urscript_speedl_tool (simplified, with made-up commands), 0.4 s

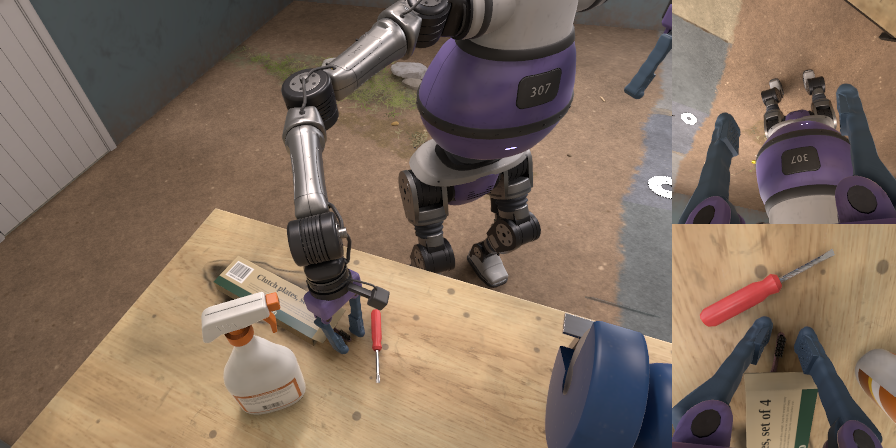R -35 646 324, 15 96 -24, -68 -7 -73, 26. L 503 384 617, 0 100 0, -95 0 -32, 100. Camera 666, -6 74 67, 100 9 0

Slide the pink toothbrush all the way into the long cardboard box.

right: speedl(in_tool([0.035, 0.017, -0.001, -0.81, -0.01, 0.09]), a=5)
right: rq_move(189)
left: speedl(in_tool([0.000, 0.000, 0.000, 0.00, 0.00, 0.00]), a=5)
left: rq_move(0)
